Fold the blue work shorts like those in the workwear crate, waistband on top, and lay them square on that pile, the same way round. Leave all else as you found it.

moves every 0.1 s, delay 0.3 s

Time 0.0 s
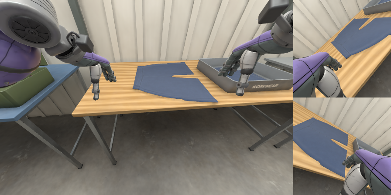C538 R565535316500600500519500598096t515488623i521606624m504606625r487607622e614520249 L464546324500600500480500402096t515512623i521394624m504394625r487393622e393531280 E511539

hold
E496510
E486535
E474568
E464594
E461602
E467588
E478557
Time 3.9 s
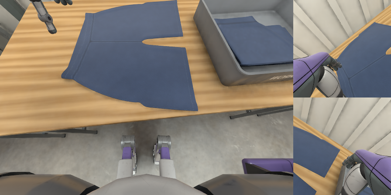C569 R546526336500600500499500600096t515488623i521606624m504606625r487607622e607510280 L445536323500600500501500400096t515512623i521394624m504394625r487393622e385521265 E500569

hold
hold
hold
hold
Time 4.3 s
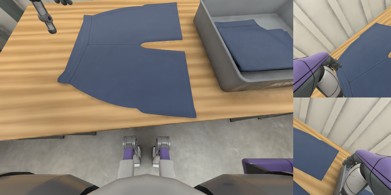C569 R546526336500600500499500600096t515488623i521606624m504606625r487607622e607510280 L445536323500600500501500400096t515512623i521394624m504394625r487393622e385521265 E500569

hold
E498498
E482486
E452464
E418439
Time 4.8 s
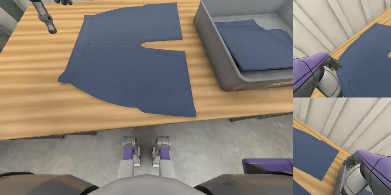C568 R546525336500600500499500600096t515488623i521606624m504606625r487607622e607510280 L445536323500600500501500400096t515512623i521394624m504394625r487393622e385521265 E500569

E395421
E390418
E406430
E439455
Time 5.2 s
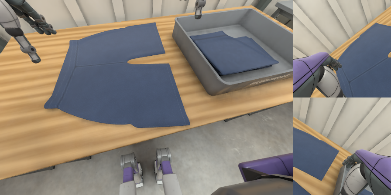C560 R525528340500600500478500598096t515488623i521606624m504606625r487607622e596512298 L428538306500600500521500402096t515512623i521394624m504394625r487393622e381523238 E488560

hold
hold
hold
hold
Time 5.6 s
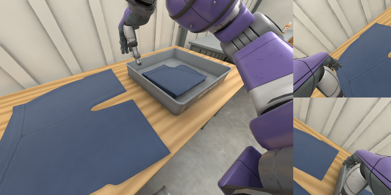C544 R484533337500600500445500583096t515488623i521606624m504606625r487607622e566517323 L407544271500600500555500416096t515512623i521394624m504394625r488393622e388529190 E467544

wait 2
B500500501
B505501511
B513504528
B520506545
B522506550
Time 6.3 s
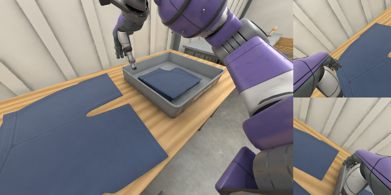C543 R482534336500600500443500582096t515488623i521606624m504606625r487607622e564518324 L406544268500600500557500418096t515512623i521394624m504394625r487393622e388529187 E466543

B519505543
B511503525
hold
hold
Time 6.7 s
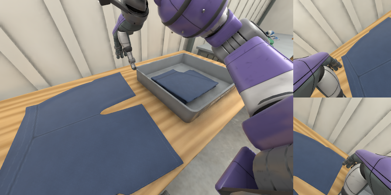C543 R482534336500600500443500582096t515488623i521606624m504606625r487607622e564518324 L406544268500600500557500418096t515512623i521394624m504394625r487393622e389529187 E466543

hold
hold
hold
hold
